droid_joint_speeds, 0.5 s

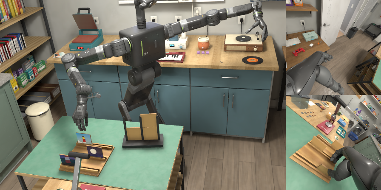R joints 105 118 -119 108 48 -52 56, 246 -646 158, 1 1 -100, 65 -76 0, 27, tips 15 26 124, 24 68 125, 7 68 125, -10 40 66, -22 39 59. L joints -67 124 64 14 146 -93 -4, 497 573 450, -1 -74 -68, -94 -21 25, 96, tips 15 12 123, 21 -106 124, 4 -106 125, -13 -107 122, -28 -104 102. Torso joints 388. Base. Camera 1719 -1150 1215, -73 46 -50, 58 81 -9

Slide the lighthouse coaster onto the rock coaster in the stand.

[0.00, -0.03, -0.13, -0.06, -0.09, 0.09, 0.12, 0.72, 0.000, 0.000, 0.000, 0.000, 0.000, 0.000, 0.000, 0.000, 0.000, 0.000, 0.000, 0.000, 0.000, 0.000, 0.000, 0.00, 0.00, 0.00, 0.00, 0.00, 0.00, 0.00, 0.00, 0.000, 0.000, 0.000, 0.000, 0.000, 0.000, 0.000, 0.000, 0.000, 0.000, 0.000, 0.000, 0.000, 0.000, 0.000, 0.001, 0.000, 0.000, 0.000]
